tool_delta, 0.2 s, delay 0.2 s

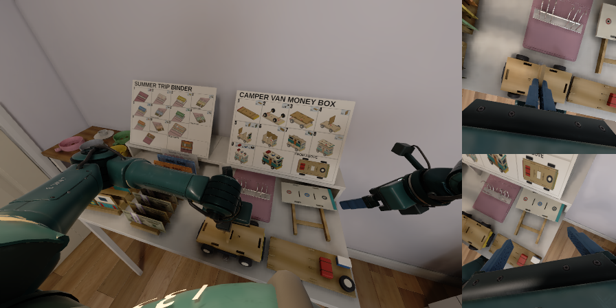R 351 370 275, -19 86 47, 93 1 37, 110. L 0 444 260, 8 94 33, 97 1 -26, 5. Base. Head 16 39. Camera 571, 0 62 78, 100 0 0

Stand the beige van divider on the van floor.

R500500500 L498500507500500500495 B500500500 E500500
